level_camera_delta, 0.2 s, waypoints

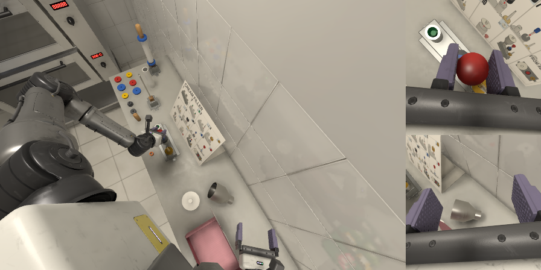R 174 615 -101, 16 35 92, 98 0 -17, 94. L -222 776 319, 25 71 66, 94 -1 -35, 38. Base. Head 45 69. Camera 1009, 0 93 36, 100 0 0

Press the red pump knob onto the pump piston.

R500500500 L488513513500495500490 B500500500 E499500
